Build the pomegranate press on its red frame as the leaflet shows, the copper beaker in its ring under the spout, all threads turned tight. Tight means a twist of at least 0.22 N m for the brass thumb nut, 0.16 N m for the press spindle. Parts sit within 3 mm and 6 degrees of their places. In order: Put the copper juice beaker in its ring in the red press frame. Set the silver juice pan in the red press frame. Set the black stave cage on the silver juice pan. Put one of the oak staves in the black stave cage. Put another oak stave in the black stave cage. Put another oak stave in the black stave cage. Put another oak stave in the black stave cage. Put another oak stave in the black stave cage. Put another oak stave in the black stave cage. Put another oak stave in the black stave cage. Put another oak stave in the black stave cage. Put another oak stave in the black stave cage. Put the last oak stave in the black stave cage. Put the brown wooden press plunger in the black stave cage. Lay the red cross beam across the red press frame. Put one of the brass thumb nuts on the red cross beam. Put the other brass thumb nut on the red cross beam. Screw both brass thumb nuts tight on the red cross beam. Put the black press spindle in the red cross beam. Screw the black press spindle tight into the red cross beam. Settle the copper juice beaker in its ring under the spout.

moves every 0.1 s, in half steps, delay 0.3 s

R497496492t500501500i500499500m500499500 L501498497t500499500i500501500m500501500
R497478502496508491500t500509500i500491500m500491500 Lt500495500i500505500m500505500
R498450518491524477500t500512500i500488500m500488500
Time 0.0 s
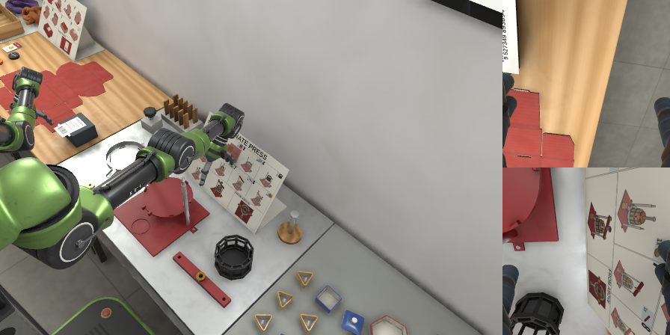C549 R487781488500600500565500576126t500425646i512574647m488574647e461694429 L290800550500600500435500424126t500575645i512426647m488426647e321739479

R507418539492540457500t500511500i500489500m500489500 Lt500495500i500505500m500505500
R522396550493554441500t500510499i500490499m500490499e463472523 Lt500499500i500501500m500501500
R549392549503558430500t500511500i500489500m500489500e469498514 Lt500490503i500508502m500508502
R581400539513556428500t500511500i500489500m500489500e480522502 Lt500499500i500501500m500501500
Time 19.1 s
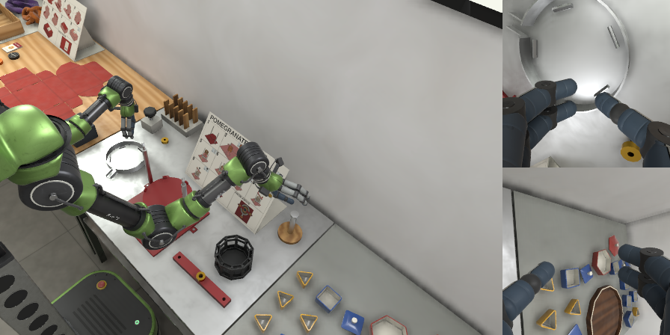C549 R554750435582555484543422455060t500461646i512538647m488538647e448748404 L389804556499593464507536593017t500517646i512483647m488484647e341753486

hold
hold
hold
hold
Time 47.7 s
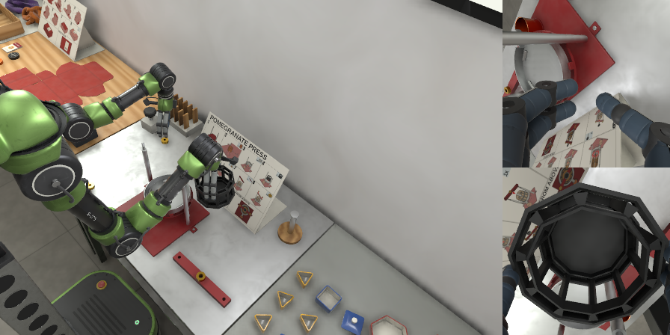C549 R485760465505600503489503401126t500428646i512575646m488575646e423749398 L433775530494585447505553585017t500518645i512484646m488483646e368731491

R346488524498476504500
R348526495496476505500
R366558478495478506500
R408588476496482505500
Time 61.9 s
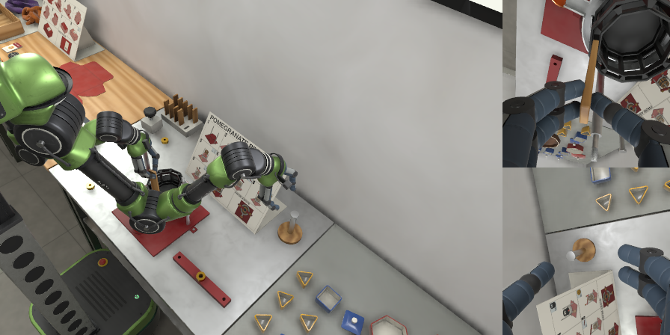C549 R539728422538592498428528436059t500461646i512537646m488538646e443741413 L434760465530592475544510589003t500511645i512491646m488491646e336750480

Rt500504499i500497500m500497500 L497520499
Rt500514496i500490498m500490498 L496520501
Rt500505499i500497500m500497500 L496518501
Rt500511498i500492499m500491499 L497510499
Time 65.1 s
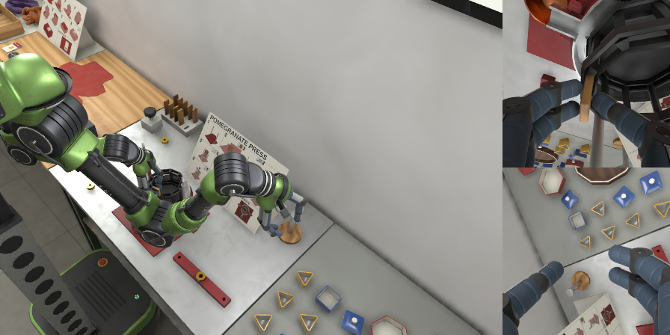C549 R537708385537592488414529457042t500470645i512529647m488529646e454733398 L435781464529592475545510589010t500515645i512487646m488487647e329751481

L532444558456416499500
L542454578453408498500t500501501i500499500
R498498501 L549460595451406500500
L550466611451404500500
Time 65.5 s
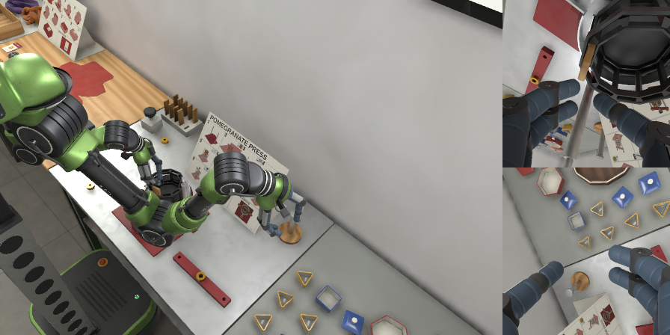C549 R537708385537592488414528457042t500470645i512529647m488529646e454733398 L437770468537588471522522595013t500516645i512486646m488485647e334750481

L550472626450404498500
L542480639451404495500
L534486649449406494500
L520496659451410492500
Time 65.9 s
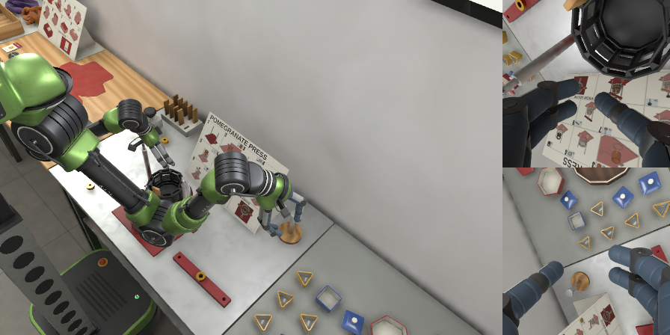C549 R537708386536592488414528457042t500470645i512529647m488529646e454733398 L446763484553580472472548583015t500516646i512485646m488484647e342748484

L507502662452414490500
L494510664452416487500
L486514663454418486500
L476520662455420485500
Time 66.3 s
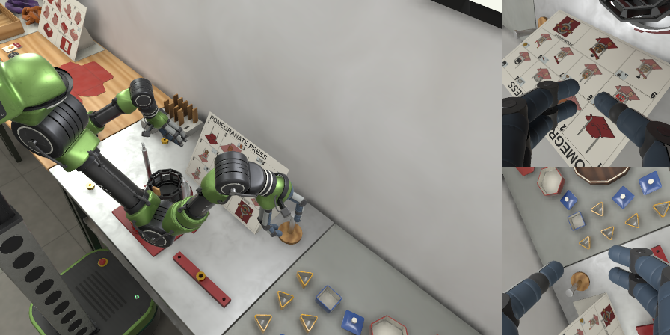C549 R537708386536592488414528457042t500470645i512529647m488529646e454733398 L452761509569571482440569541015t500516646i512485646m488484647e348746492

L472522660455420485500
L466526659455422485500
L465526658455422485500
L462528657454422483500
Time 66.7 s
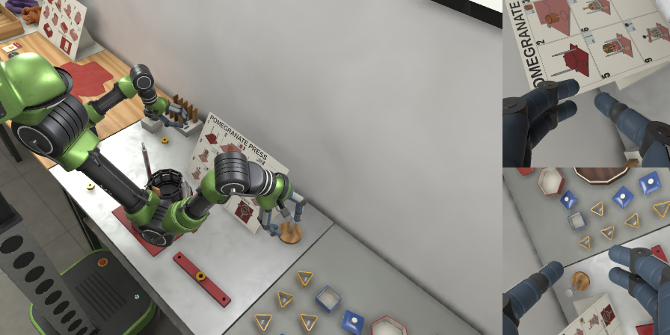C549 R537708386536592488414528457042t500470645i512529647m488529646e454733398 L450764537578562499438578491015t500516646i512485646m488484647e346746500

L461530655454420483500
L458532655454418483500
L457534653451418482500
L456538652450416481500
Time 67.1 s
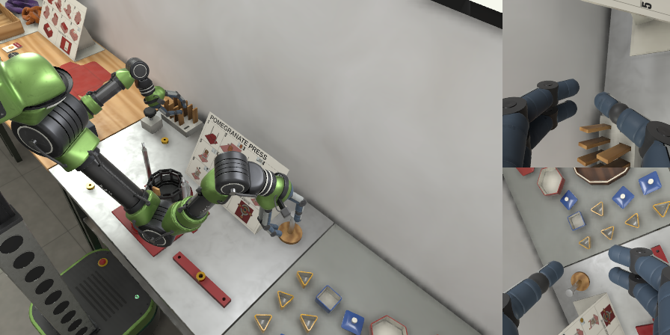C549 R537708386536592488414528457042t500470645i512529647m488529646e454733398 L445768564580557520460575447015t500516646i512485646m488484647e343745507

L457540649449414482500
L457544639447412483500
L459542628447412483500
L466542606449418482500
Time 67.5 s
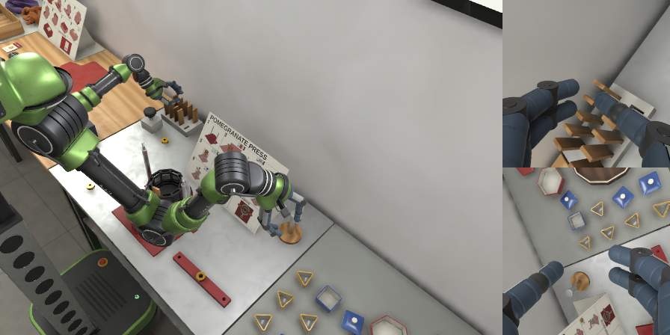C549 R537708386537592488414528457042t500470645i512529647m488529646e454733398 L438775590571558540500557418015t500516646i512485646m488484647e343742516

L473542584453424484500
L480540560458434485500
L485536542465444488500
L491538526474460491500
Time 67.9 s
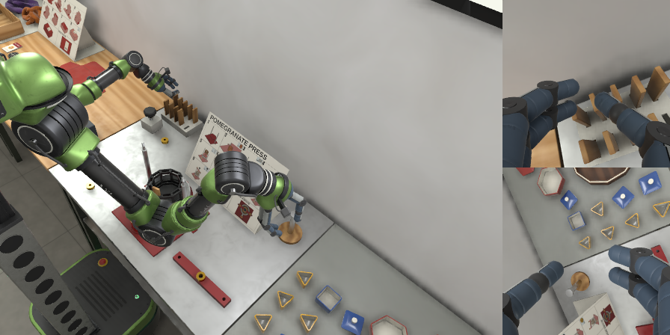C549 R537708386537592488414528457042t500470645i512529647m488529646e454733397 L432782611554566552546529416015t500516646i512485646m488484647e343738525

L493540515484476494500
L496532505493488497500
hold
L497504499
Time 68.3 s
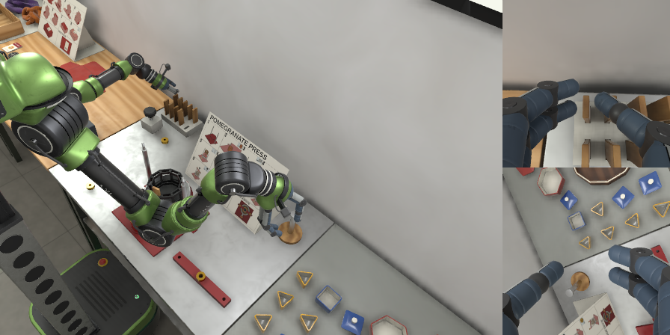C549 R537708386536592488414528457042t500470645i512529647m488529646e454733397 L430789618543573553571509430015t500516646i512485646m488484647e345735529

hold
hold
L496506498499500498500
L498514497
L498524497
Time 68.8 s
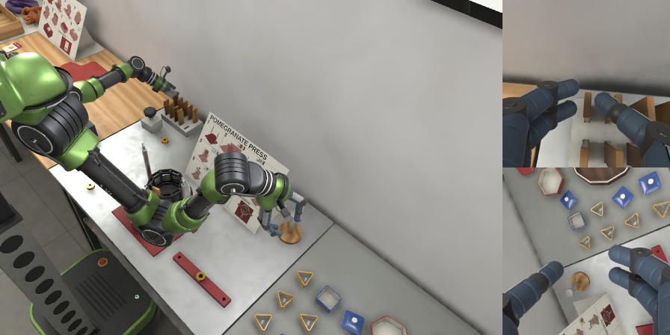C549 R537708386536592488414528457042t500470645i512529647m488529646e454733397 L429792618541574553574508433015t500516646i512485646m488484647e346735530

L497530499
L496534501
L492532503
L492528503
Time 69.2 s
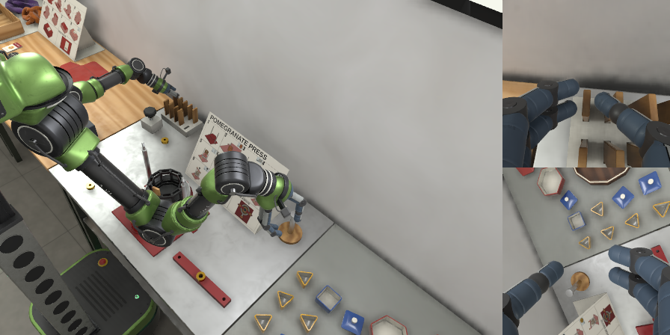C549 R537708386536592488414528457042t500470645i512529647m488529646e454733397 L430795618542574553574507433015t500516646i512485646m488484647e346734530

L492520503t500495500i500504500m500504500
Lt500494500i500505500m500505500
Lt500494500m500505500
Lt500494500i500505500m500505500
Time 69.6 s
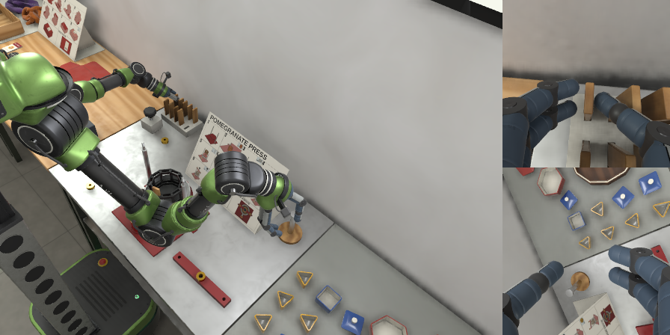C549 R537708386536592488414528457042t500470645i512529647m488529646e454733397 L429800619542574553574507433014t500516646i512485646m488484647e346733532

Lt500499500i500500499m500505500
Lt500500499m500506500
Lt500492497i500506498m500504498
Lt500485494i500510497m500507496
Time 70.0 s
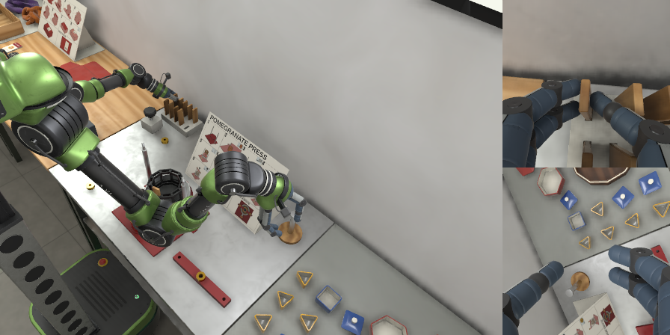C549 R537708386536592488414528457042t500470645i512529647m488529646e454733397 L429801619542574553574507433005t500511647i512488647m488489647e347733533

L497494499t500481491i500513495m500511494
L497474499i500513494m500512494
L497446499i500514494m500513494
L497408499
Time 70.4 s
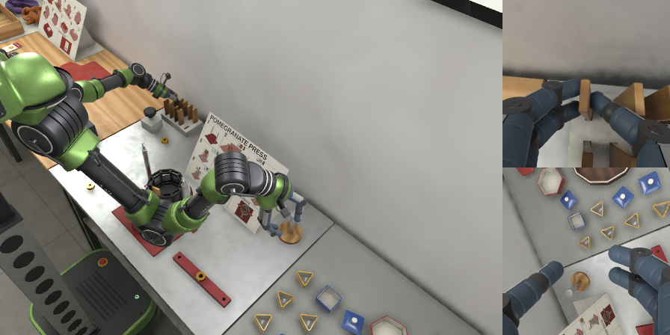C549 R537708386536592488414528457042t500470645i512529647m488529646e454733397 L429802619542574553574507433003t500510646i512488647m488490647e347733532

L497382499
L496364498501500497500
L496360491502498489500
L493386458511494463500
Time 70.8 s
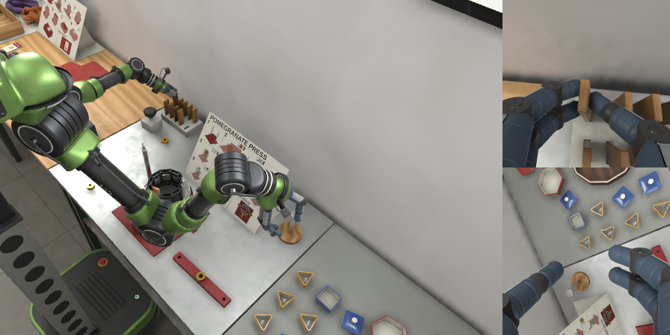C549 R537708386536592488414528457042t500470645i512529647m488529646e454733397 L429792619542574553574507433002t500509645i512489646m488490647e345734531

L493418420516490435500
L489456379520486420500
L487474354522482419500
L488488341520478430500
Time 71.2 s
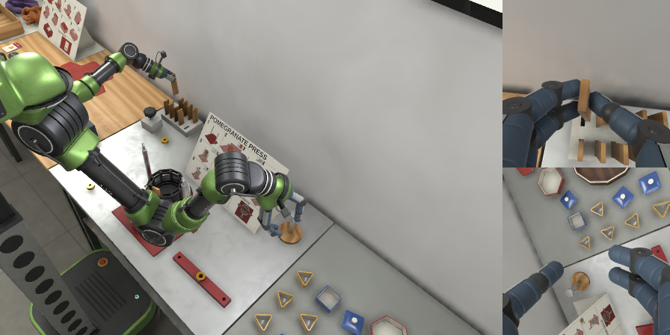C549 R537708386536592488414528457042t500470645i512529647m488529646e454733397 L429771616548568556575501434002t500509645i512489646m488490647e342738526

L490494337516476443500
L491494339511474456500
L491492339506472467500t500485493i500514494
L491486339504470481500
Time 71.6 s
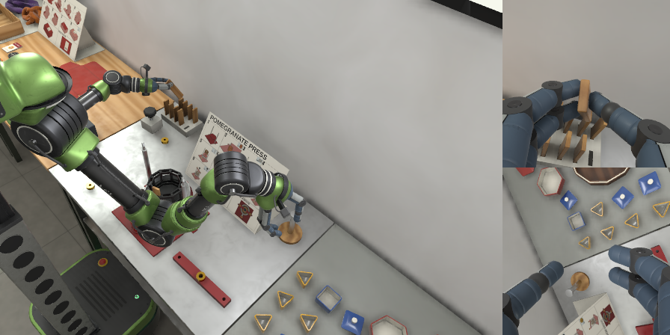C549 R537708385537592488414528457042t500470645i512529647m488529646e454733397 L429765592565536567576475440002t500509645i512489646m488490647e327750501

L494480339500468490500
L495474338499468498500
L497470340498468504500
L498464341494468509500
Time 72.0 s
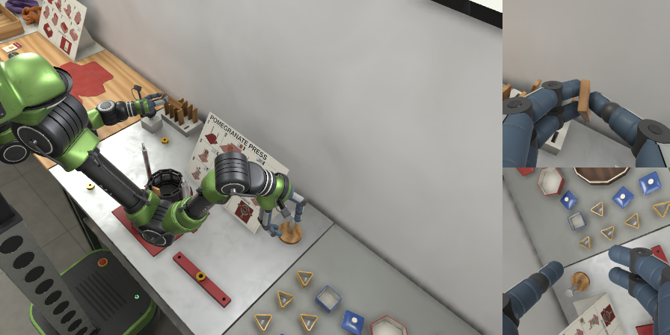C549 R537708386536592488414528457042t500470645i512529647m488529646e454733398 L428763566558522579579464451002t500509645i512489646m488490647e312752483

L498460346489470512500
L498456346482474520500
L498456346475480527500
L499454343469484536500
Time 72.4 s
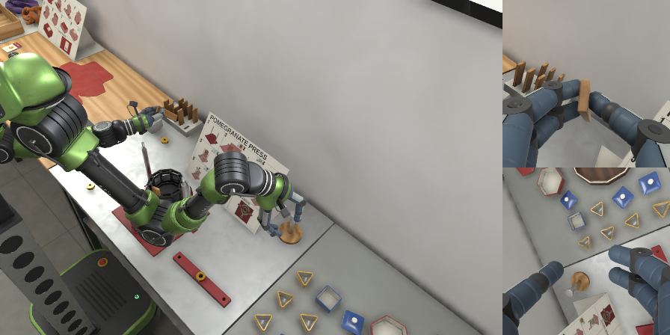C549 R537708386537592488414528457042t500470645i512529647m488529646e454733398 L428758540542524588588464468002t500509645i512489646m488490647e304752482

L499456343465490541500
L498462346460494544500
L496472350459496546500
L492488362460498544500
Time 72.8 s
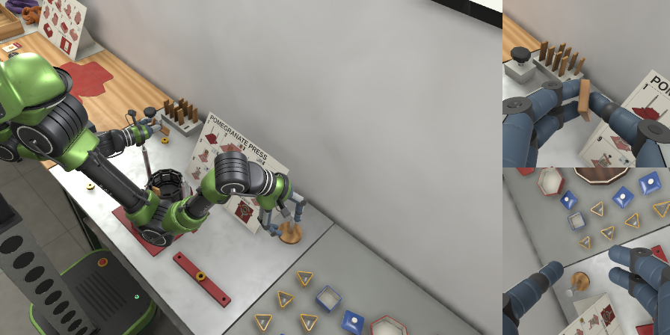C549 R537708386537592488414528457042t500470645i512529647m488529646e454733398 L428751514527541587595475483002t500509645i512489646m488490647e312752485

L491506378463502542500
L490530408472502534500
L490548439478502525500
L491560470
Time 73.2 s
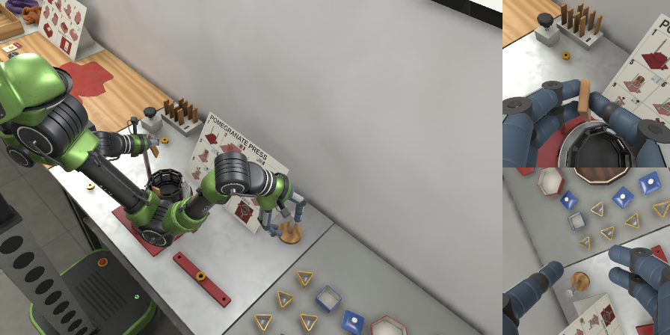C549 R537708386536592488414528457042t500470645i512529647m488529646e454733398 L428748489512564576599497487002t500509645i512489646m488490647e329751479

L494558487
L496540498
L497520499
L497506499500500500500
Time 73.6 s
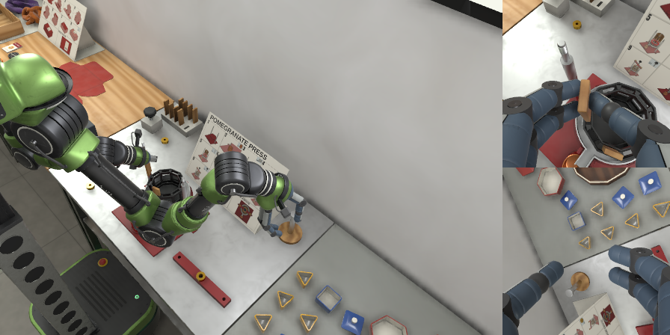C549 R537708386536592488414528457042t500470645i512529647m488529646e454733398 L426756479503574568599509486002t500509645i512489646m488490647e335750475

hold
Lt500486494i500515494m500514494
hold
L500500500501498502500
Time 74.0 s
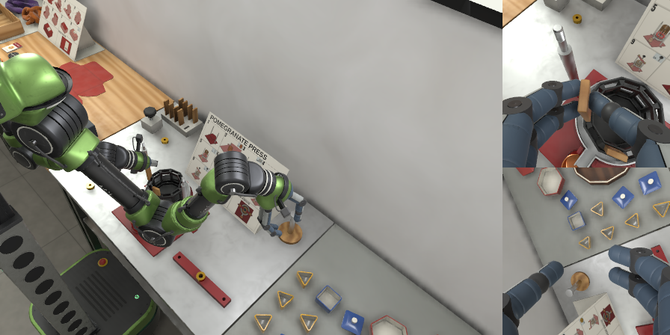C549 R537708386536592488414528457042t500470645i512529647m488529646e454733398 L426760478503574567599509486002t500509645i512489646m488490647e334750476

L501506497502494503500
L502512496505492504500
L502516496
L501516497
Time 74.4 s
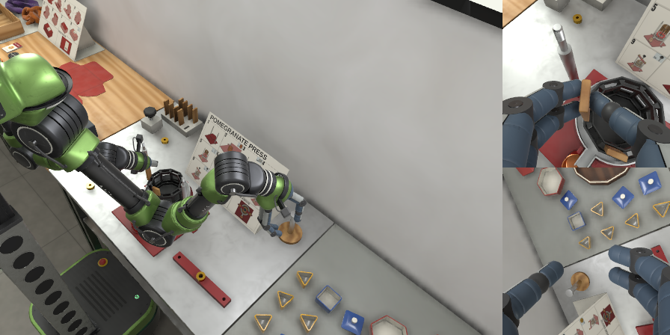C549 R537708386537592488414528457042t500470645i512529647m488529646e454733398 L426760478502574567599510486002t500509646i512489646m488490647e334750476

L499518498501500502500
L496520501
L496518501
L497514499
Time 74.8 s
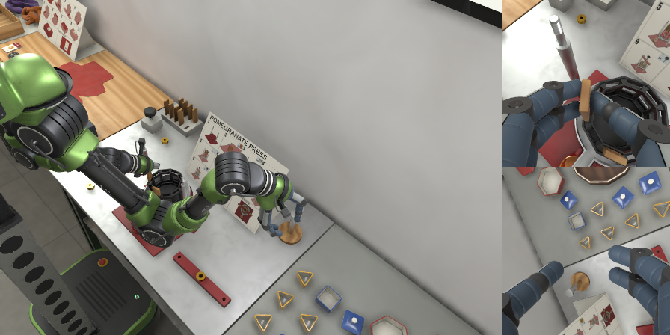C549 R537708386536592488414528457042t500470645i512529647m488529646e454733398 L427763478499572569599512489002t500509646i512489646m488490647e336749475

hold
L497502499
hold
hold
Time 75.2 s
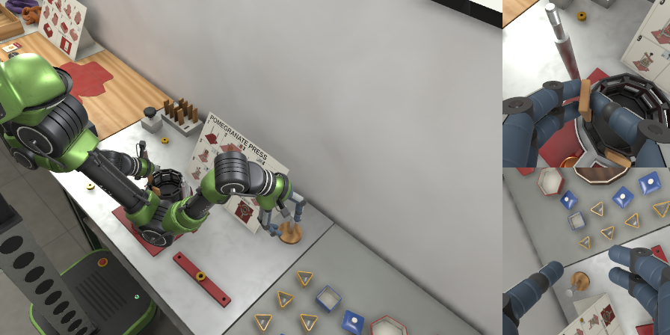C549 R537708386537592488414528457042t500470645i512529647m488529646e454733398 L427766478498572569599512489002t500510646i512489646m488491647e335750475

L496518501
L497538499
L497556499
L497562499
L496558501
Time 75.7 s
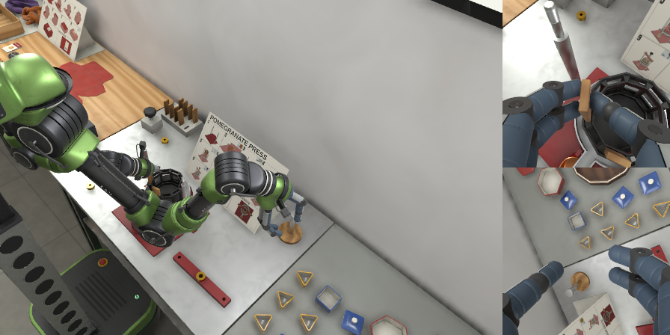C549 R537708386536592488414528457042t500470645i512529647m488529646e454733398 L427766478499572569599512489002t500510646i512489646m488491647e335750475

L496552501
L496540501
L496532501t500489495i500511495m500510496
L497518499t500496499i500504499m500503499
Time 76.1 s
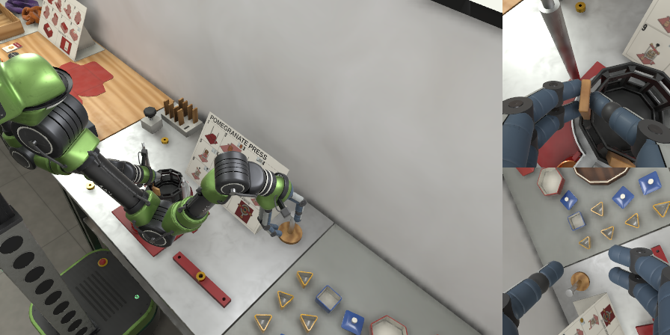C549 R537708386536592488414528457042t500470645i512529647m488529646e454733398 L427776478498572569599513489002t500510646i512489646m488491647e333750476

Lt500501500i500499500m500499500
Lt500502500i500498500m500498500
L497494499t500503500i500497500m500497500
L497472499t500504500i500496500m500496500
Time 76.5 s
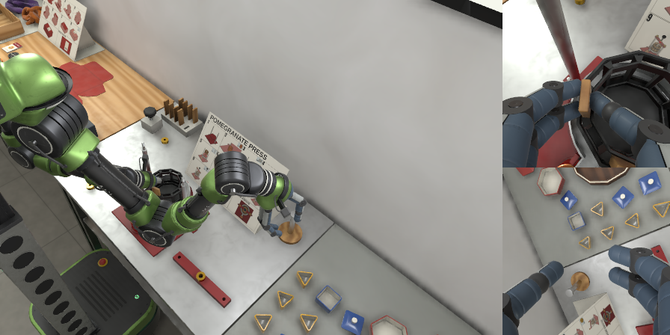C549 R537708386536592488414528457042t500470645i512529647m488529646e454733398 L427782478498572569599512489003t500510646i512489647m488490647e332750477

L499446503502500499500t500505500i500496500
L511414516512502499500i500499500
L524394535526504499500t500502499
L537382557546510493500
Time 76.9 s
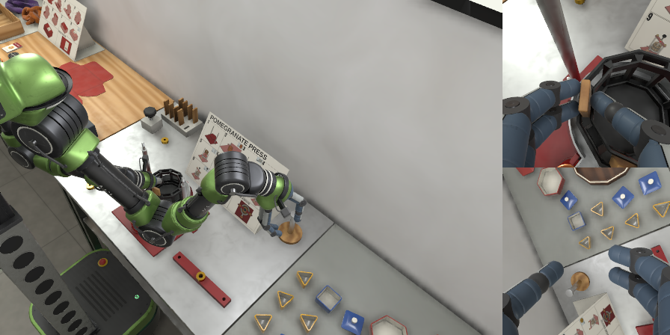C549 R537708386536592488414528457042t500470645i512529647m488529646e454733398 L427782478498572569599513489009t500513646i512486647m488487647e332750477

L542384578563516486500
L535390600578526476500
L523400618586532470500
L507412634591540469500
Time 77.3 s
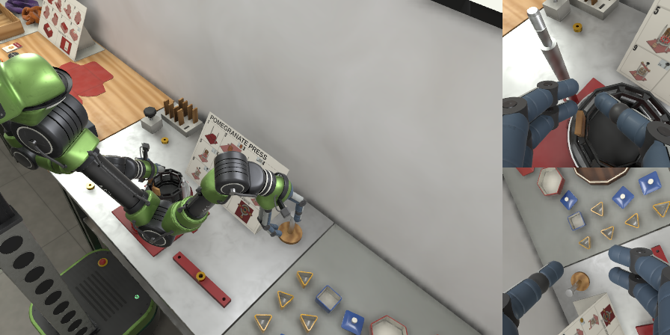C549 R537708386537592488414528457042t500470645i512529647m488529646e454733398 L430766483501564577599513489015t500517646i512485647m488485647e336749475

L497424643590544472500
L490440645587548482500
L488456642581550490500
L486480631576552504500
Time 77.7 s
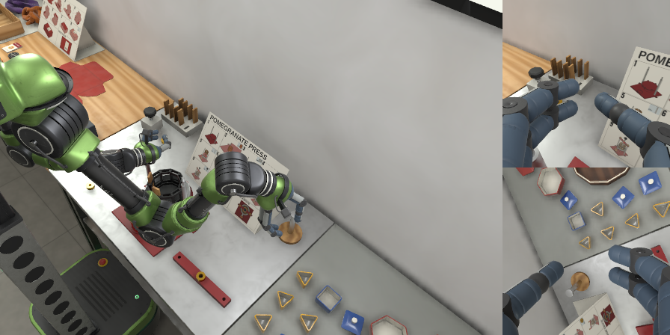C549 R537708386536592488414528457042t500470645i512529647m488529646e454733398 L436748502521522595597506477015t500517645i512485647m488485647e327751480

L486502621571552515500
L488528613570550524500
L490544606572550531500
L494558604573548539500
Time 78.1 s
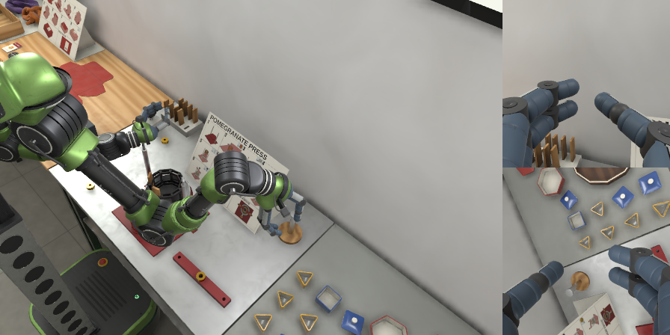C549 R537708386537592488414528457042t500470645i512529647m488529646e454733398 L436738525546476585589515456015t500517645i512485647m488485647e308752484

L496564600574548548500
L498566599574544561500
L500566595570540571500
L501562589568536577500
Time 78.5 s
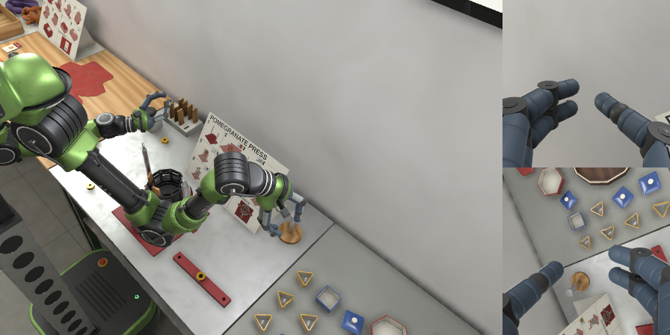C549 R537708385537592488414528457042t500470645i512529647m488529646e454733398 L436743543572457554569549447015t500517645i512485647m488485647e308752480

L501558587567532580500
L502552584566530581500
L503550583565528584500
L507548580563526585500
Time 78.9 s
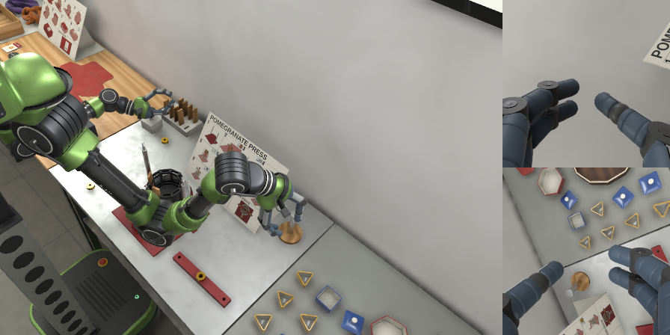C549 R537708386536592488414528457042t500470645i512529647m488529646e454733398 L437754558595473517532587463015t500517645i512485647m488485647e320752490

L509546576563526585500
L508548572562526586500
L508548568562526586500
L508550560562524586500
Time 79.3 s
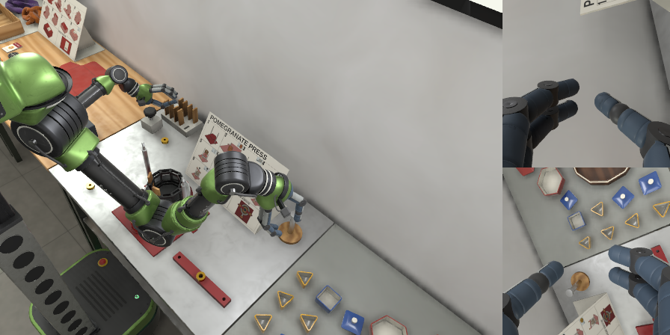C549 R537708386537592488414528457042t500470645i512529647m488529646e454733398 L438764571599517498483599498015t500517645i512485647m488485647e332748506

L509550555561524585500
L508552543556524578500
L507552534553522573500
L504552524546520563500
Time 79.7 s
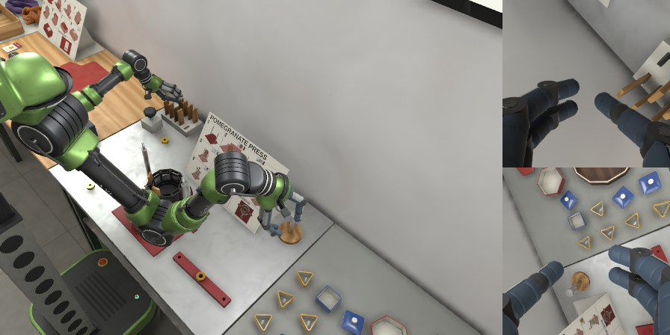C549 R537708386537592488414528457042t500470645i512529647m488529646e454733398 L439774583578562498442574535015t500517645i512485647m488485647e346741516

L503550515540518555500
L500552507529512538500
L499550503519508524500
L497536499510504510500
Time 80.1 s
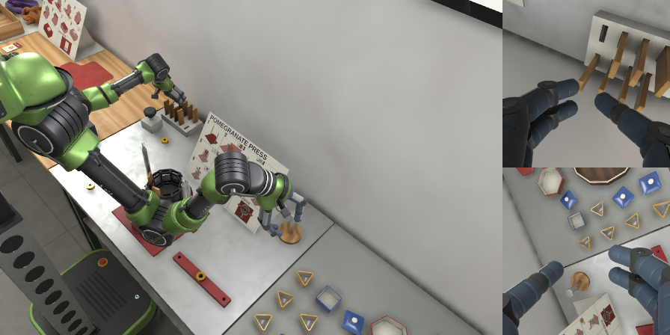C549 R537708386536592488414528457042t500470645i512529647m488529646e454733398 L440783590546588513426530560015t500517645i512485647m488485647e359734519

L497518499
hold
hold
L497500499500500500500
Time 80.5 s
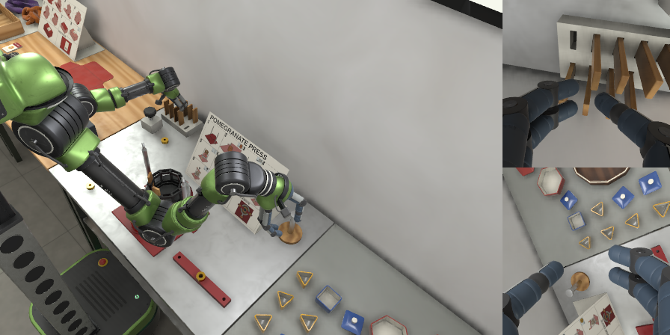C549 R537708386536592488414528457042t500470645i512529647m488529646e454733398 L440792591530593523426508567015t500517645i512485647m488485647e364731518

hold
L497498499
L494500502
L489502505
L487506506
L489506505
